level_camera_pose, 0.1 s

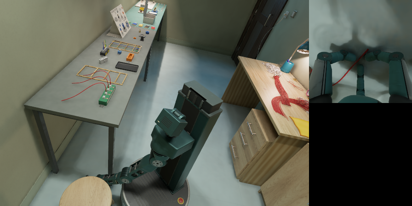R -265 1623 720, 0 100 0, 100 0 0, 26, tips 0 -21 136, 18 11 136, -18 11 136. Base. Camera 1620, 10 62 78, 99 -16 0
R434906430500600500600500500026t500500500i500500500m500500500 B500500500

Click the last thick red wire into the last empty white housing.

R434906430500600500600500500027t500499501i500500501m500500501
